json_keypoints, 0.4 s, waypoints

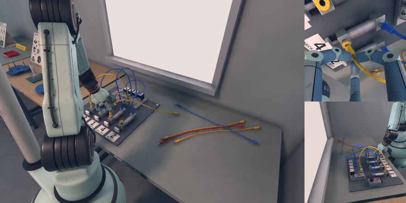R 319 230 99, 24 -29 -93, 59 -71 38, 9, tips 0 -16 133, 9 5 133, -10 6 133. Base. Camera -120 -369 693, 65 46 -60, 57 -82 -1
{"arm": {"points": [290.1, 264.3, 210.3, 310.8, 240.1, 93.7, 328.0, 219.2, 104.8], "thumb": [0.0, -16.3, 132.7], "index": [8.8, 4.7, 133.2], "middle": [-10.1, 5.6, 133.0]}, "base": [0.0, 0.0, 0.000]}

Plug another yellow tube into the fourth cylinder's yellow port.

{"arm": {"points": [287.6, 267.0, 207.9, 311.0, 239.4, 93.1, 322.8, 225.1, 100.7], "thumb": [0.0, -10.5, 130.6], "index": [1.4, 0.3, 129.1], "middle": [-2.8, 1.4, 128.7]}, "base": [0.2, 0.3, 0.000]}
